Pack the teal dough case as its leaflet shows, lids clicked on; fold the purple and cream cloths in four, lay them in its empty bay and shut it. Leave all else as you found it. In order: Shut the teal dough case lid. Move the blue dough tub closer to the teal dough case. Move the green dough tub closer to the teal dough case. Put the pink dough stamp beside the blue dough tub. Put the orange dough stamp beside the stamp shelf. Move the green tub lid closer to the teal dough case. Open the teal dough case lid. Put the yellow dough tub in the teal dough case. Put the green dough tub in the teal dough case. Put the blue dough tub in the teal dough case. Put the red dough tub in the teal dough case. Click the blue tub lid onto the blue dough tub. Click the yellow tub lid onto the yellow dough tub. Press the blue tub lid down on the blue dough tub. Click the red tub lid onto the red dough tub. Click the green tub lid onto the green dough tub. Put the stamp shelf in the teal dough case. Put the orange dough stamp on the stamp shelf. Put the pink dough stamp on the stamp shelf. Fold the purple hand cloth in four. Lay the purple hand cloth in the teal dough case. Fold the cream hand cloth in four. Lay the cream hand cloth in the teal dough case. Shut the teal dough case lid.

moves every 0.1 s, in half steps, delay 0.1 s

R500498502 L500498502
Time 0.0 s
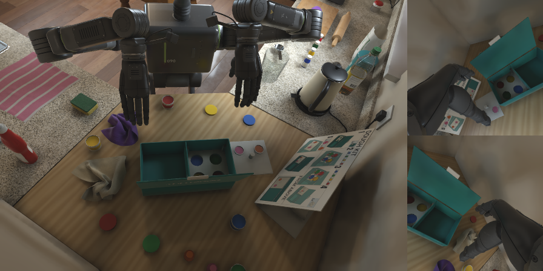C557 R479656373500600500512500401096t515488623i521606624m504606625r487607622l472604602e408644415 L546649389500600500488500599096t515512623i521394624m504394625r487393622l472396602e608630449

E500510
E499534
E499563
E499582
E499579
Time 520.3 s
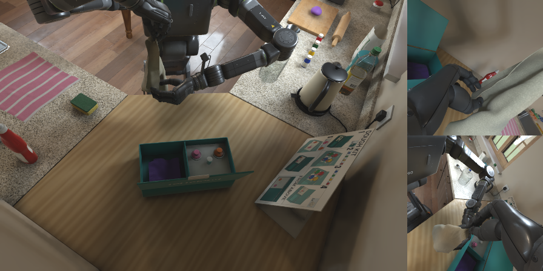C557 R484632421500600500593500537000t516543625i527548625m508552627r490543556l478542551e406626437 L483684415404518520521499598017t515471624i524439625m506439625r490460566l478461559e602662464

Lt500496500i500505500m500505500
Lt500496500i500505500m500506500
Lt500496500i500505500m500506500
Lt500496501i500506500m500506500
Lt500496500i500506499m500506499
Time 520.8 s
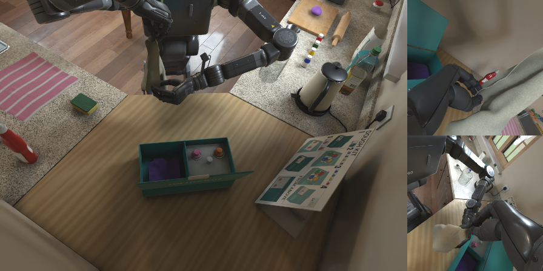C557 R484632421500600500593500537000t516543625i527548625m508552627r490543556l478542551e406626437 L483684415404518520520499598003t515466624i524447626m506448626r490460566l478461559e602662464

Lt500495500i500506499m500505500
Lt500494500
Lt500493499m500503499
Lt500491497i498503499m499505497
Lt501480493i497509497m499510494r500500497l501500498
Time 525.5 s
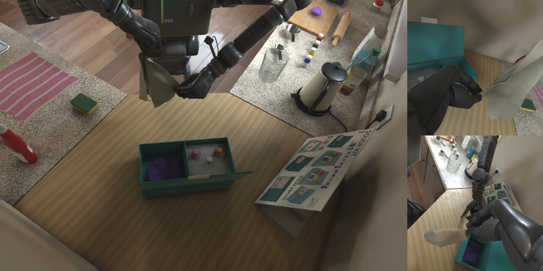C557 R478643415500600500599500514000t516543625i527548625m508552627r490543556l478542551e395632441 L504683414424563513514496599000t514464625i522451625m506454625r490457556l478458551e597613473

R497524494500510500500 L522492501496498479500
R498524496500508500500 L522492501498498480500
R498524496500510500500 L520494500498498480500
R500524496500510500500 L520494500498498480500
R501526494500510500500 L520494500496498479500
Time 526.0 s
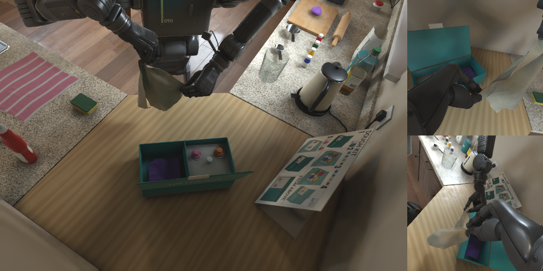C557 R477649413500600500600500506000t516543625i527548625m508552627r490543556l478542551e393635442 L509683413435575510511496599000t514464625i522451625m506454625r490457556l478458551e590602477

R501526494500508500500 L520492500496498479500
R501526494498510500500 L518492502498498480500
R500526496498510500500 L518492502499498478500e470472516
R500528496500510500500 L518494500496498479500e478478513
R500528496500508500500 L520494500496498479500e482484512
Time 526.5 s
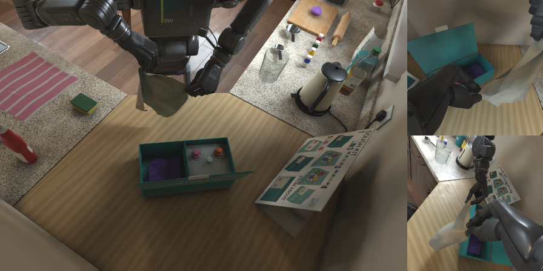C557 R476656411500600500600500498000t516543625i527548625m508552627r490543556l478542551e390638443 L514682413448585508509496599000t514464625i522451625m506454625r490457556l478458551e581593482

R503528494500508500500 L518494500496496479500e483484510
R503528494500510500500 L516492500498496480500e479484510
R505528495500510500500 L514492500498498480500e479484510
R505528495500510500500 L516492500498498480500e479486510
R505530495498508500500 L516494502496498479500e481488508
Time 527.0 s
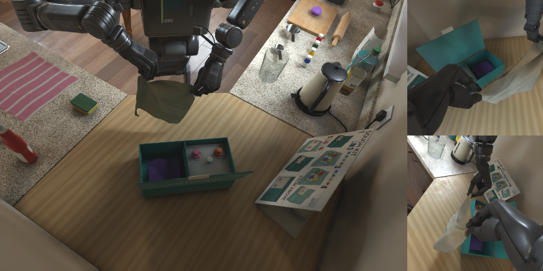C557 R477663409500600500600500491000t516543625i527548625m508552626r490543556l478542551e389640444 L518681412463593505506497600000t514464625i522451625m506454625r490457556l478458551e577589484

R506530497500508500500 L514492502496498479500e481488508
R506530497500510500500 L512494501496498481500e483490506
R508530497500510500500 L512494501498498482500e484494502
R507530495498510500500 L510494501498498482500e486494502
R508530497500508500500 L510492501498498482500e486494500
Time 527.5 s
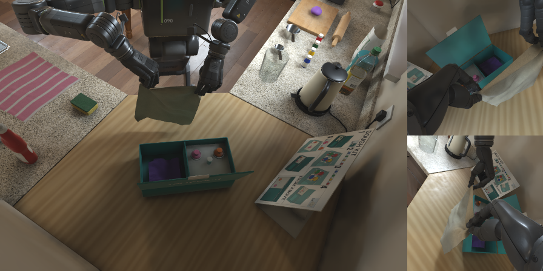C557 R478671407500600500599500484000t516543625i527549625m508552626r490543556l478542551e388643444 L522680412479598503504498600000t514464625i522451625m506454625r490457556l478458551e572587486

R509528495500508500500m497484491 L510494501496498481500e486496500
R510526497500508500500 L510494499496498481500e486498498
R510526497498508500500 L508496501498498482500e488500497
R508524499498506502500 L506494501500498486500e493500495
R508518499500506500500 L506496503499498490500e499502494
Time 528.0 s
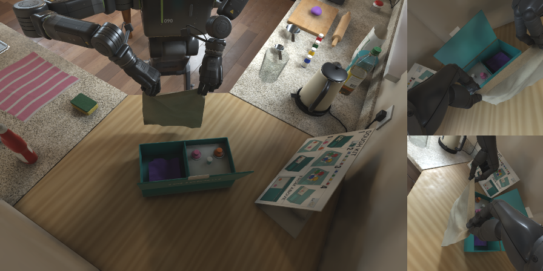C557 R479678405500600500597500477000t515543625i527548625m506551626r490543556l478542551e388645444 L524679411494600501502499600000t514464625i522451625m506454625r490457556l478458551e569586486

R506510501500504500500 L506496503499500492500
L504498502
R502500502
hold
hold
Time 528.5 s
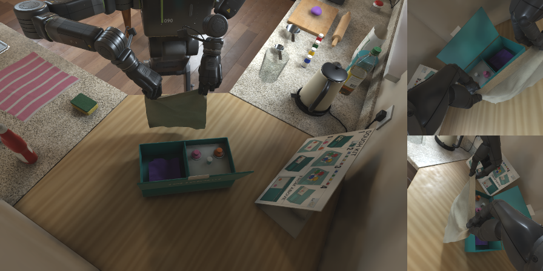C557 R480681405500600500597500475000t515543625i527548625m506551626r490543556l478542551e388645443 L525679411500600500502500600000t514464625i522451625m506454625r490457556l478458551e569586485

hold
hold
R504496502 L506498503
hold
hold
hold
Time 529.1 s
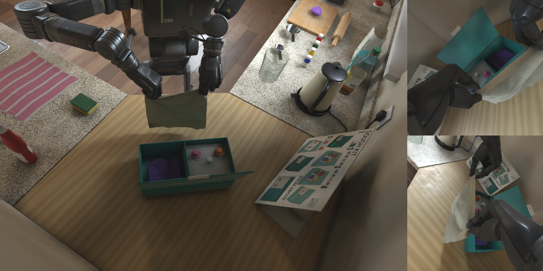C557 R480681405500600500597500475000t515543625i527548625m506551626r490543556l478542551e388645443 L525679411500600501502499600000t514464625i522451625m506454625r490457556l478458551e569586485

hold
L502498504
hold
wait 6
R502500500 L502500500e511508493
R502502496 L502500496e518514488
